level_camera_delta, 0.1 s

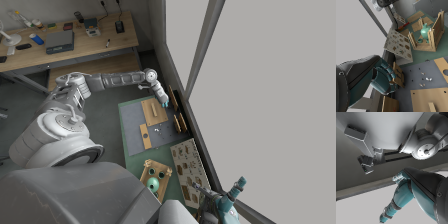R 181 307 -103, 33 -72 62, -31 -70 -65, 96, tips 15 -12 123, 21 106 124, 4 106 125, -13 107 122. L -44 712 335, 2 100 -1, -65 2 76, 16, tips 15 -31 124, 24 -62 125, 7 -62 125, -10 -40 66. Base. Head 45 69. Camera 1013, 0 93 36, 100 0 0

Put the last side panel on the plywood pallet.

Rt500500500i500500500m500500500r500500500 L504503506500494500504t500503500i500497500m500497500r500500500 B500500500 E500500
